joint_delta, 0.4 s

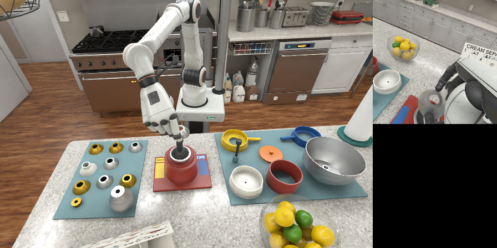R joints 19 6 99 21 69 -62, 611 -23 1161, -11 33 -94, 97 25 -2, 35, tips 24 28 163, 22 105 162, 9 64 89, -14 61 79, -31 59 72. Torso joints 529. Base. Camera 1152 64 1653, -76 -9 -64, -9 100 -3

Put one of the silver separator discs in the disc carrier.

R495515515499470501485t500524492i504477491m500500500r500500500l501500501 B500500500
